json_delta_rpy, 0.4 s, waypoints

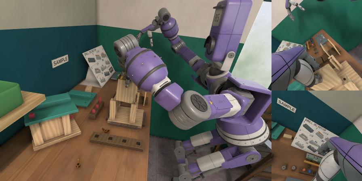R 527 -303 365, 0 0 -100, 97 -26 0, 96, tips 15 -12 123, 21 106 124, 4 106 125, -13 107 122. L 559 146 239, 7 -6 -100, -3 100 -6, 3, tips 15 -37 124, 24 -55 126, 7 -56 125, -10 -42 56. Base. Camera 472 753 516, 6 -89 -45, -99 -12 11

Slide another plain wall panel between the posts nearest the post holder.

{"right": {"position": {"x": 0.1, "y": 0.1, "z": 0.2}}, "left": {"position": {"x": 7.7, "y": 0.5, "z": -57.0}, "rotation": {"roll": 0.3, "pitch": 4.7, "yaw": 0.1}, "grip": 0.00, "thumb": {"thumb_x": 2.1, "thumb_y": -17.5, "thumb_z": -6.3}, "index": {"index_x": -2.1, "index_y": 9.6, "index_z": -3.8}, "middle": {"middle_x": -0.9, "middle_y": 7.5, "middle_z": -3.5}, "ring": {"ring_x": 0.0, "ring_y": 0.4, "ring_z": 0.7}}, "base": {"forward": 0.0, "left": 0.1, "turn_left": 0.0}}
